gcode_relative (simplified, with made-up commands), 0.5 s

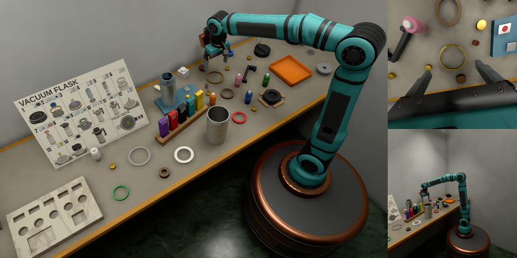R 611 245 89, 0 0 -100, -12 99 0, 105. Camera -294 839 1017, 53 -28 -80, -46 -89 1

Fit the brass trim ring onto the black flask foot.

G91 G1 X-1.0 Y-1.4 Z-5.4
